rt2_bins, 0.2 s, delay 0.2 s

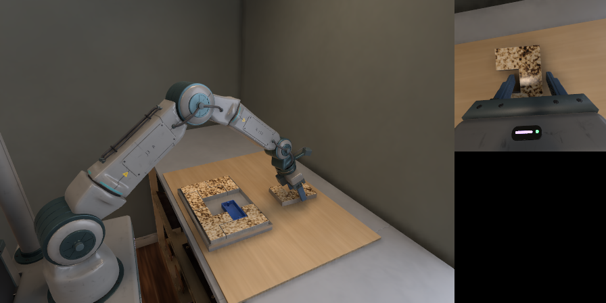R 750 151 38, 45 0 -89, 0 -100 0, 66. Base. Camera 210 -537 628, 32 83 -45, 93 -36 0

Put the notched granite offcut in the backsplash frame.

0 128 128 130 128 128 128 166 128 128 128
